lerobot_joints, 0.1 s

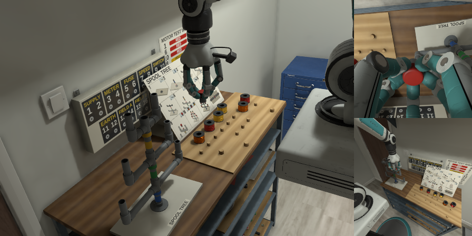R joints -7 -3 128 -1 55 -24, 432 42 367, 0 -1 -100, 86 51 -1, 20, tips 0 -18 146, 17 -6 146, 11 14 147, -10 15 146, -17 -5 147. Torso joints 861. Base. Camera 12 757 767, 51 -70 -50, -84 -54 -10
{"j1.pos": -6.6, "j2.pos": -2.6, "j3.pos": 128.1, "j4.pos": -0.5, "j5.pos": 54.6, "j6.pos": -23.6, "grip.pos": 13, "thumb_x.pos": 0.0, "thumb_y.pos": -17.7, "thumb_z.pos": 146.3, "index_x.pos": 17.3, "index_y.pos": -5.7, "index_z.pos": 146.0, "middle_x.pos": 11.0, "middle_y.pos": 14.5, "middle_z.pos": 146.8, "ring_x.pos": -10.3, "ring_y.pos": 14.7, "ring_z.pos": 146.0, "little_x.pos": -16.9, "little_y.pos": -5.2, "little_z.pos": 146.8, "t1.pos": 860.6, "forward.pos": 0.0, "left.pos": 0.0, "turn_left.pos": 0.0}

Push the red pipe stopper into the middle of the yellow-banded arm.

{"j1.pos": -13.7, "j2.pos": -2.4, "j3.pos": 124.5, "j4.pos": 0.0, "j5.pos": 57.9, "j6.pos": -19.5, "grip.pos": 3, "thumb_x.pos": 0.0, "thumb_y.pos": 1.2, "thumb_z.pos": 135.4, "index_x.pos": -7.0, "index_y.pos": 2.1, "index_z.pos": 129.6, "middle_x.pos": -6.3, "middle_y.pos": -8.7, "middle_z.pos": 128.2, "ring_x.pos": 4.0, "ring_y.pos": -5.9, "ring_z.pos": 129.6, "little_x.pos": 10.4, "little_y.pos": 3.2, "little_z.pos": 128.3, "t1.pos": 860.6, "forward.pos": 0.0, "left.pos": 0.0, "turn_left.pos": 0.0}
